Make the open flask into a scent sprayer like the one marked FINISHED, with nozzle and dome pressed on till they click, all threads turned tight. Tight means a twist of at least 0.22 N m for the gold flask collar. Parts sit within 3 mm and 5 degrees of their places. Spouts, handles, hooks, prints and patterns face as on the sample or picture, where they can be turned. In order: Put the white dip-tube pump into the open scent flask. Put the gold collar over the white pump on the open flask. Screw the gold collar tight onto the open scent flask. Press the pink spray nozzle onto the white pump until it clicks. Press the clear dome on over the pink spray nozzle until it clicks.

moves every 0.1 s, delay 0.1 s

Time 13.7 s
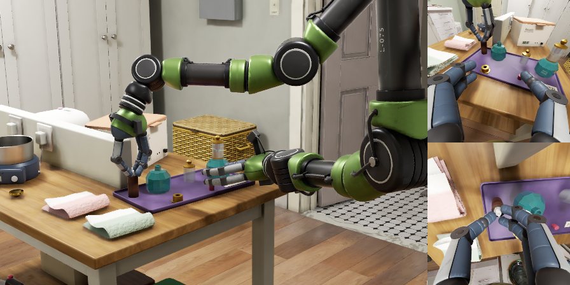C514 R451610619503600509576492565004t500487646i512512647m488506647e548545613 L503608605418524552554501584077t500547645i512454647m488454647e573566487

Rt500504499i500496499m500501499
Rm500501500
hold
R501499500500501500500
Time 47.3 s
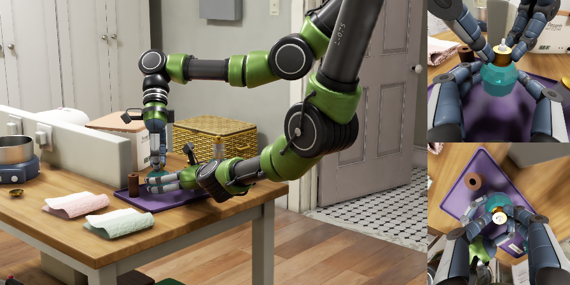C514 R465609629500600501510499600017t500482646i512515647m488517647e549545621 L466621628418524552553501585055t500537646i512465647m488465647e548563526

R501499498499573501500t500512495i500492496m500490496
R501499497500573501500t500511496
R501499497500573501500i500491497m500489496
R500499497500569502500t500508498i500493498m500492498
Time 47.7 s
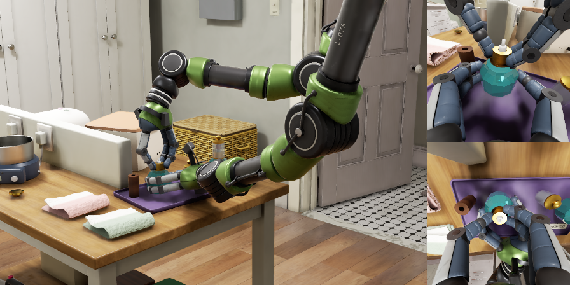C514 R465609629502600501580498561016t500483645i512515646m488517647e562555617 L466620628418524552553501585055t500537646i512465646m488465647e548563526

R500499497500550503500t500503499i500498499m500497499
R500499497500525503500t500499500i500501500m500501500
R500499498500489501500t500498500i500502500m500503500
R501499498500459500500t500497500i500504500m500504500
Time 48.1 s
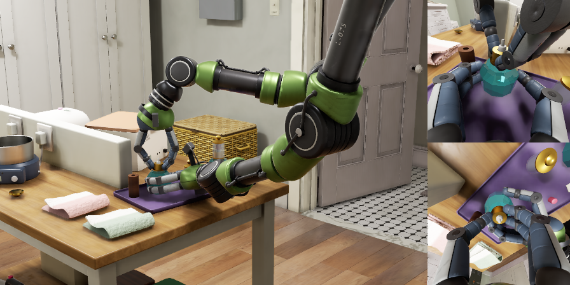C514 R465609629501600500600499504017t500482645i512516647m488517647e567558612 L466621628418524552553500585055t500537646i512465646m488465647e548563525

R500499500500439500500t500497500i500504500m500505500
R500499500499431501500 Lt500482496
R499498500499429501500i500503500
R499498499499428501500t500499500
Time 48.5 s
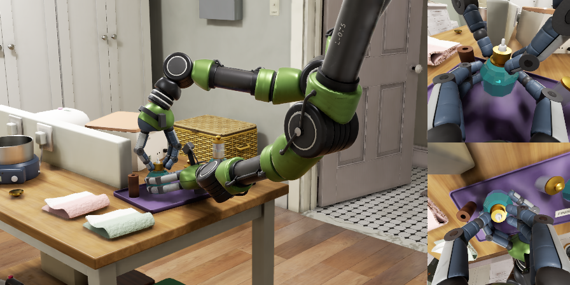C514 R465610628502600501583498555025t500479645i512520647m488521647e563555616 L466621629418524552553501585055t500537646i512465647m488465647e548563526

R499498499499427501500t500499500
R500498499499427500500t500504500i500495500m500495500
R500498500498428500500m500494500
R501497499498436499500t500504500i500495500m500494500
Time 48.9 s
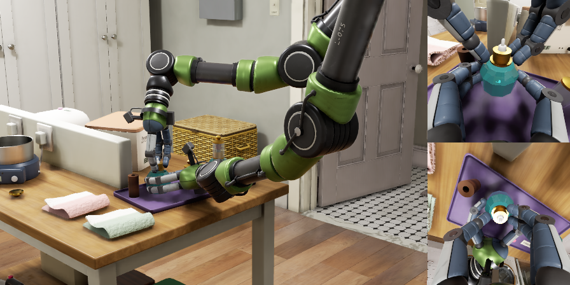C514 R465610629500600502516498599026t500478645i512521647m488521647e550546621 L466621629418524551553501585055t500537645i512465647m488465647e548563526

R501497498498474500500t500504500i500495500m500494500
R501498498500517500500t500499500i500495500m500499500
R501499499500551500500t500499500i500498500m500500499
R502499499500566500500t500505499i500497499m500494498
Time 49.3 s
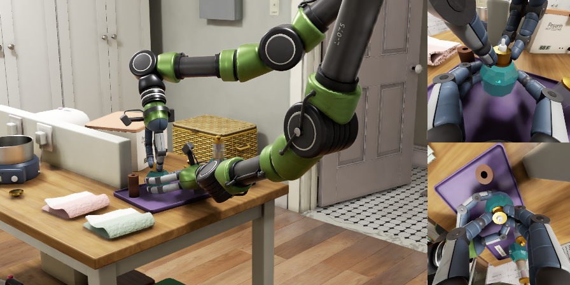C514 R465609629500600501475500597018t500481646i512516647m488518648e543539622 L466621628418524551553501585055t500537645i512465647m488465647e548563526

R502499499500571501500t500510497i500494497m500490497
R502499498500573501500t500513495i500491496m500488496
R502499498500573501500
R501499497499573501500t500511496
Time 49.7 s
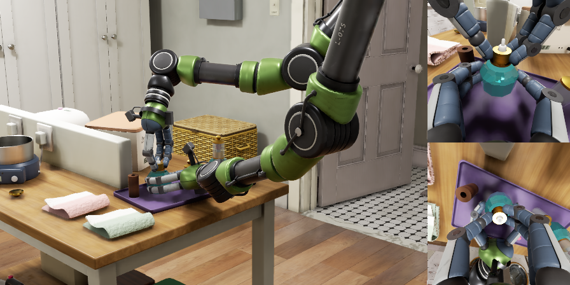C514 R465609629501600502548498587016t500483645i512515647m488517647e556551619 L466621628418524552553501585055t500537645i512465647m488465647e548563526

R501499497500573502500t500510496
R500499497500569502500
R500498497500550503500
R499498497500528503500
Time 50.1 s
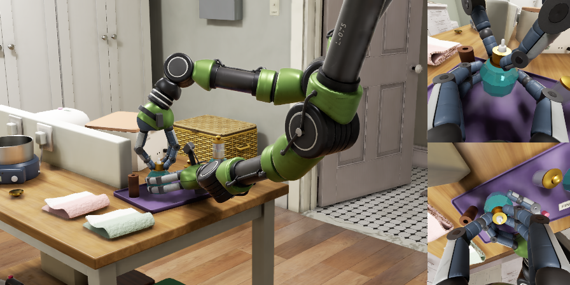C514 R465609629503600501597497525015t500483645i512515647m488516647e565557614 L466620628418524552553501585055t500537645i512465646m488465647e548563525

hold
hold
hold
hold
